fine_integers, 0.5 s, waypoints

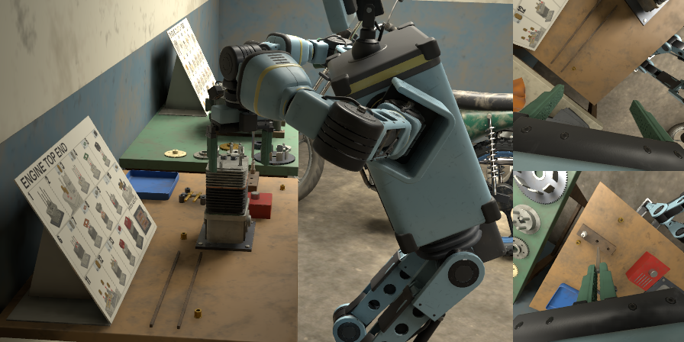R 401 -398 219, 0 0 -100, -74 67 0, 6. L 389 332 316, 0 0 -100, -86 -51 0, 110. Base. Camera 292 1693 760, 4 -95 -32, -100 -6 3
40053,-39759,21909,-12675,28692,43,649,38881,33210,31571,27333,-15473,18,10989,0,0,0

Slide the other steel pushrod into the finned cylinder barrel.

41244,-23321,31973,-16784,26518,63,0,38879,33224,31572,27333,-15473,20,10989,3,1,0
